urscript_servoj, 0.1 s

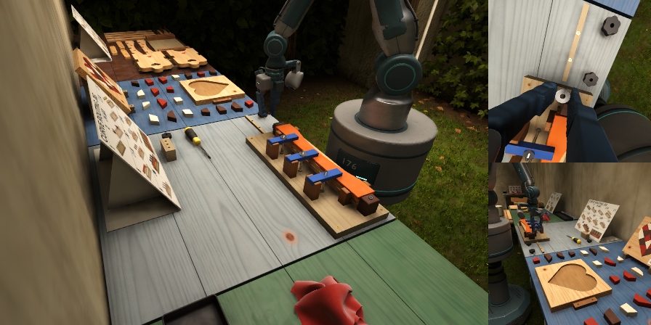R joints 62 21 133 -3 27 -128, 202 -342 99, -3 0 -100, -93 38 2, 23. Torso joints 173. Base. Camera 1054 260 597, -62 -53 -58, -66 75 3
servoj([1.0904, 0.3587, 2.3189, -0.0547, 0.4706, -2.2269])
rq_move(190)
set_torso([0.173])
set_base([0.000, 0.000, 0.0000])

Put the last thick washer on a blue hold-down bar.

servoj([1.0495, 0.2970, 2.3453, -0.0414, 0.5149, -2.1986])
rq_move(204)
